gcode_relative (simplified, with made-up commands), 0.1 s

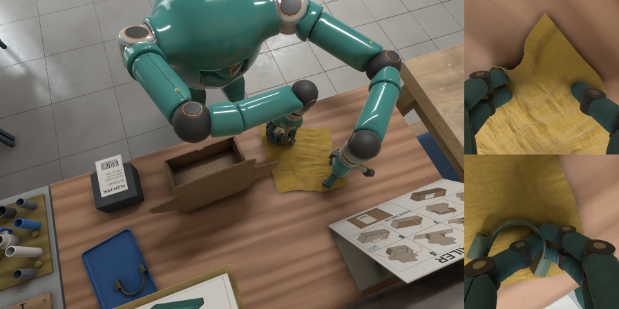R 402 98 800, 2 -17 -99, -50 -86 13, 0, tips 0 -6 144, 12 6 147, -12 6 146. L 574 214 797, -1 0 -100, 64 -77 0, 59, tips 0 39 145, 12 -38 146, -12 -38 147. Base. Camera 715 -179 1646, -33 13 -93, 33 94 1

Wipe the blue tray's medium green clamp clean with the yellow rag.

T1 G91 G1 X2.8 Y2.2 Z1.6
T2 G91 G1 X0.0 Y0.0 Z0.0 A0.0 B0.0 C0.0 S60.3
